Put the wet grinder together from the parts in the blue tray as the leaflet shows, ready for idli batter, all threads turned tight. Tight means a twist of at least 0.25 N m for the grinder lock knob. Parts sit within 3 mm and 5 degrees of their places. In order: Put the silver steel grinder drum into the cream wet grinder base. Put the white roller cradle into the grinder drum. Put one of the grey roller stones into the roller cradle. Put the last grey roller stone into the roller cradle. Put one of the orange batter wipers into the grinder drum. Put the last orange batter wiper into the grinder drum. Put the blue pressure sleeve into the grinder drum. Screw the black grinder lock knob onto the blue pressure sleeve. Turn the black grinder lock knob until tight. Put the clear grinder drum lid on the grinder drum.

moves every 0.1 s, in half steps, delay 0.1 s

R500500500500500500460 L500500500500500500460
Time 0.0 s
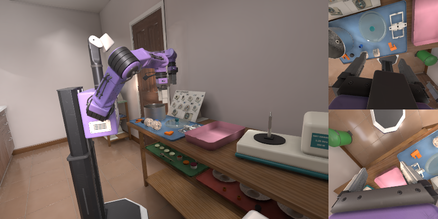C512 R494537485500600500477500597094e462486407 L513520579500600500523500403094e430473575

R504504502500508502460 L504508498500500498460
R512508508500522502460 L510520496502500496466
R524516514500544506478 L520538490502500492500
R536522520500562508500 L528556486504500488500
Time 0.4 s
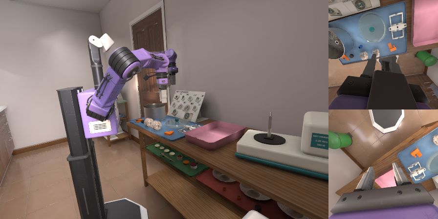C512 R495538486499600500487500599040e464486409 L515522578502600501523500403040e430473574

R544528523500576510500 L538572482504500484500
R548530527500582510500 L544586479504500482500
R548530529502584510500 L548594477504500480500
R548530529504584508500 L550598475506500478500
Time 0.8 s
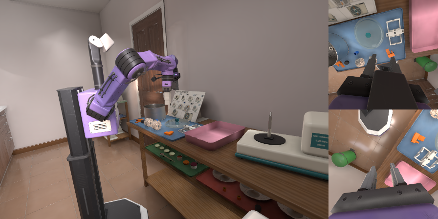C512 R502542490494600501525500597040e467487413 L520533575509600502523500403040e431473573

R550532529506586508500 L552598475506500478500
R550532529506586508500 L552598473506500476500
R552530529508586506500 L552598475506500476500
R552530531508586506500 L550598475506500476500
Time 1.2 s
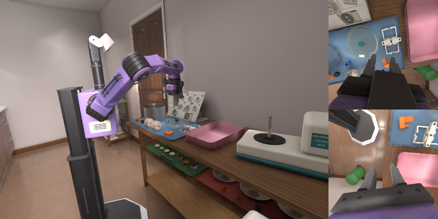C512 R511548495491599509572501569040e473491418 L530552570523597506523500403040e436476569

R552530531510586504500 L546592477504500480500
R552530531510586504500 L542582477504500482500
R554530531512586502500 L534566482504500484500
R554530531512586502500e512512514 L526550486504500486500
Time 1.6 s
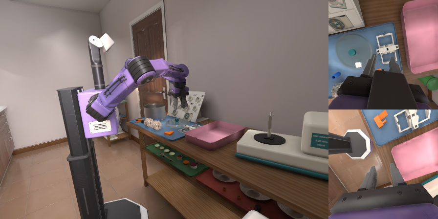C512 R520553500495598517596500527040e477494420 L537566567533594508523500403040e442481565

R554530531512586500500 L516532492
R554528531510584498500 L508516496
R556528529510584496500
R556530529510586496500
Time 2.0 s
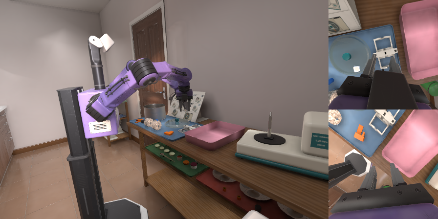C512 R529558505505597523598500480040e479496424 L539570566536593509523500403040e443482563

R558530527512586494500
R558530525510586494500 L500500500
R558530525510586492500
R558528525508586490500
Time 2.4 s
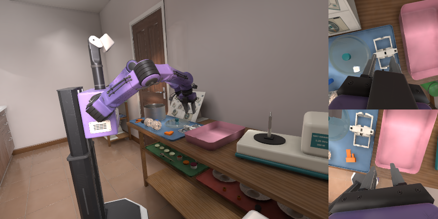C512 R537563508517596523580500441040e480496427 L539570566536593509523500403040e443482563

R556528525508584490500
R554526521506580490500
R546524517504572490500
R538520514504560492500
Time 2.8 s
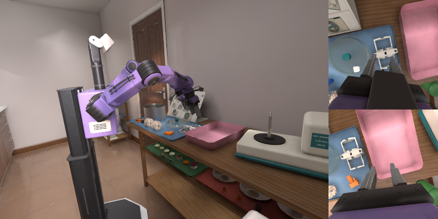C512 R547568512530594515544500410040e482497436 L539570566536593509523500403040e443482563

R526512510502540492500
R514506506502522496500
R506500502
hold
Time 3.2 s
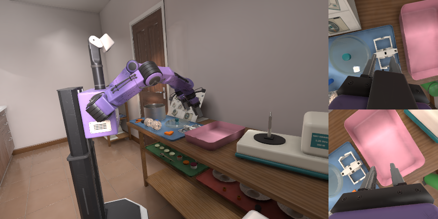C512 R551570514536593509523500403040e482497444 L539570566536593509523500403040e443482563

hold
hold
B500500501
B501500506
B503500515
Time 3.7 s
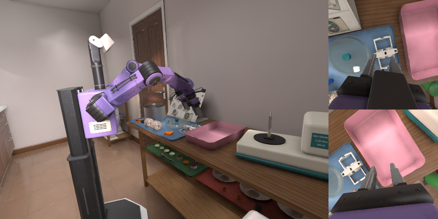C512 R551570514536593509523501403040e483497444 L539570566536593509523500403040e443482563

B505500527
R500502504 L500502504 B506500539
R500502506 B508500549
L498500504 B510501558
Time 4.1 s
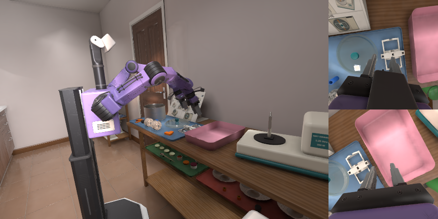C512 R551570531535593513532501405040e490497454 L534570581535593512533500405040e439482569

B512501566
R500500502 L498500502 B512501573
B513501578
R498498502 B514501583
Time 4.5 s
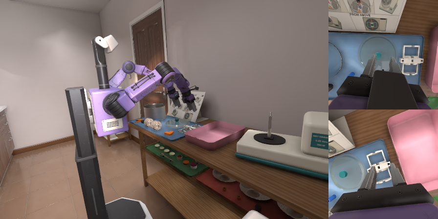C512 R546570563532593519550501413040e501497477 L519570610532593519550500414040e428482579

R496498502 L498498502 B515501586
B515501587
B515501587
B515501585
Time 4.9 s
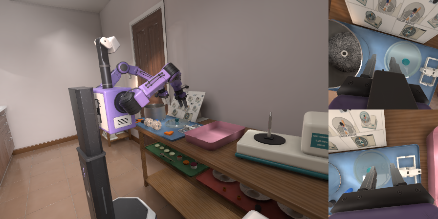C512 R533570597527593525567501426040e507497499 L497570636528593525567500426040e417482586

B514501582
B513501578
B512501572
B511501564
